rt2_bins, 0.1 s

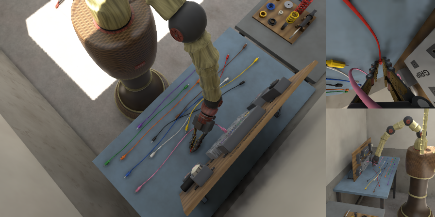R 678 10 25, 43 -62 -66, 90 27 34, 13. Base. Camera 679 -134 1046, -25 12 -96, 55 83 -4

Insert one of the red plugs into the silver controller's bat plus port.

0 128 128 129 128 128 128 255 128 128 128
